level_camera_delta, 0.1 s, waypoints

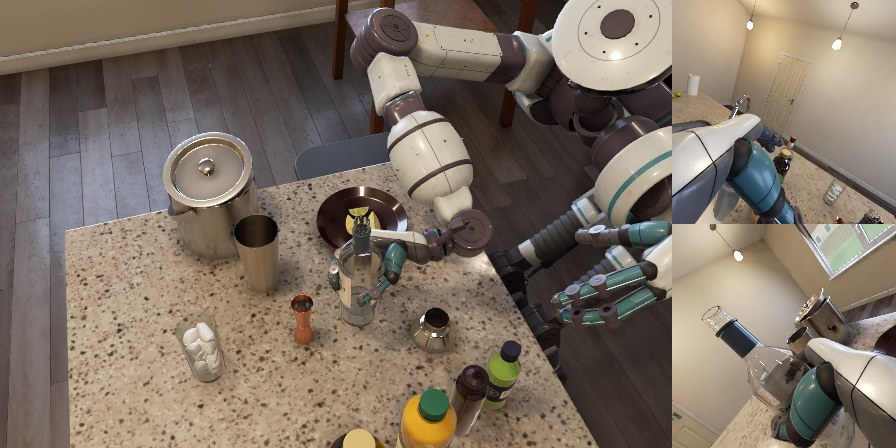R 29 942 645, -62 28 -74, -77 -1 64, 41, tips 20 23 151, 30 85 153, 5 84 153. L 326 660 482, -76 58 29, 44 12 89, 119, tips 21 13 152, 30 -130 154, 6 -130 154. Camera 1107, 0 76 65, 100 -1 0

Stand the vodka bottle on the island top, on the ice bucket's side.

R500515501500500499486t504530494i499481495m501483492 L501499501500500500500
